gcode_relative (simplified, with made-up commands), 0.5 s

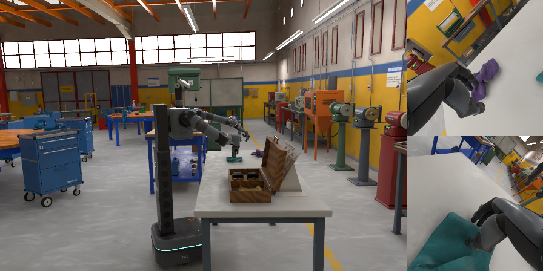R 539 20 823, 1 2 -100, 34 94 2, 36, tips 17 21 124, 26 73 124, 6 73 125, -13 40 67. L 692 151 952, 4 -3 -100, -82 57 -5, 39, tips 17 -19 124, 26 -75 125, 6 -75 125, -13 -40 67. Base. Camera -480 -2454 1429, 28 95 -15, 96 -29 -3

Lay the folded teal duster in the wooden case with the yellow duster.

T1 G91 G1 X-0.5 Y-0.4 Z-5.1
T1 M100 (thumb) -0.1 1.3 -0.1
T2 G91 G1 X0.0 Y0.0 Z0.0 A0.0 B0.0 C0.0 S39.7
